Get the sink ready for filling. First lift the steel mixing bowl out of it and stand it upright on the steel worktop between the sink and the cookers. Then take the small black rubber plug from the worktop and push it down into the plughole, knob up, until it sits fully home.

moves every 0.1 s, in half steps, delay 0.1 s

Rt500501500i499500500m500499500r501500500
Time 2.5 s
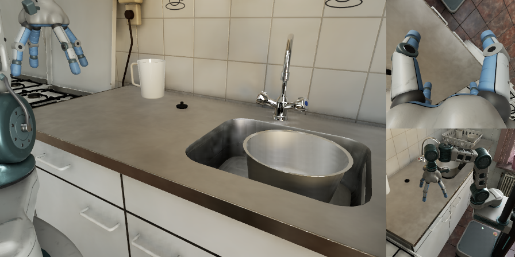C522 R403527423500600500415500552160t500407658i593500658m500593658r407500658e412476353

R514504498t500512500i488500500m500488500r512500500
R533508497500502500500
R553512494500504500500t500511499i489500499m500489499r511500499
R567516490500506500500t500511499i490500499m500490499r510500499
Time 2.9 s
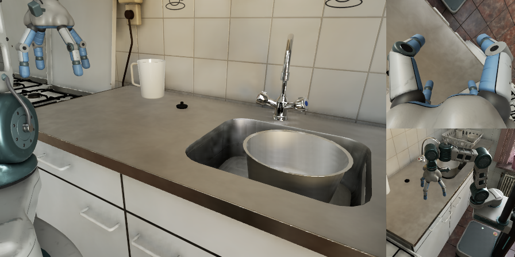C522 R408529423500600500415500553145t500418658i583500658m500583658r417500658e414475352

R579520488500506500500t500512500i489500500m500489500r511500500
R589522486500508500500t500512500i488500500m500488500r512500500
R596524481501508497500t500513500i488500500m500488500r512500500
R599526479501508497500t500512500i488500500m500488500r512500500
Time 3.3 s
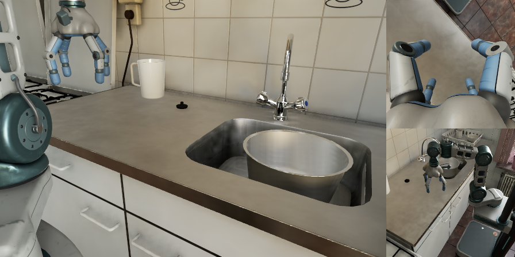C522 R426533420500600500418500558118t500432657i570500658m500570658r430500658e419475349

R599526477500508496500t500512500i488500500m500488500r512500500
R599530479500508496500t500512500i488500500m500488500r512500500e517500493
R599528477502508495500t500512500i488500500m500488500r512500500e516500496
R598528476501508493500t500505500i488500500m500488500r512500500
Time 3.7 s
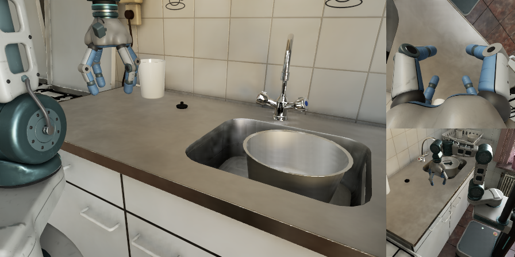C522 R447539416502600501422501562089t500448657i556500658m500556658r444500658e424475347

R598528476501506493500t500504500i495500500m500495500r505500500
R598528476501506491500i495500500m500495500r505500500
R597526474501506491500t500508499i491500498m500491498r509500498
R596526472500506489500t500501500i497500500m500497500r503500500
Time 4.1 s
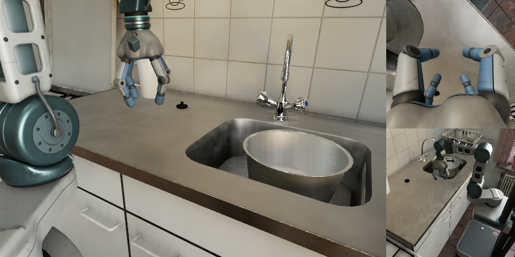C522 R468545411507600502425504566075t500454657i547500658m500547658r453500658e429475346

R596526472500506489500
R596526472500506489500
R596526472499506487500
R594524471499506487500i501500500m500501500r499500500
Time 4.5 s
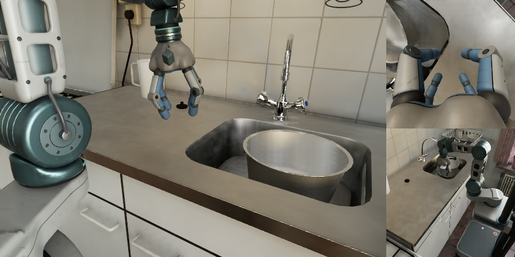C522 R490551405514599502428509569071t500454657i545500658m500545658r455500658e436475348

R588522473499504487500
R585520475499504487500
R577518478499504487500
R569516479500504489500
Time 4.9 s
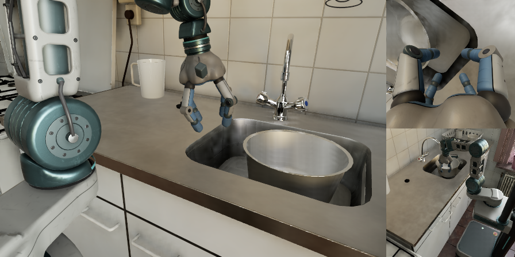C522 R509556399522597500432516571072t500454657i545500658m500545658r455500658e443475351

R559514481500502489500e519502510
R551514482501502491500e516502508
R542510485500502494500
R535508486500502494500
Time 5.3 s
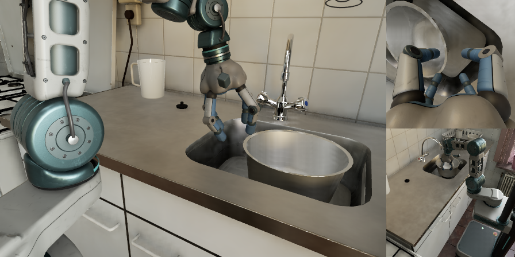C522 R521559395528596500434520572072t500454657i545500658m500546658r454500658e449476353

R524506490
hold
R502500499
hold
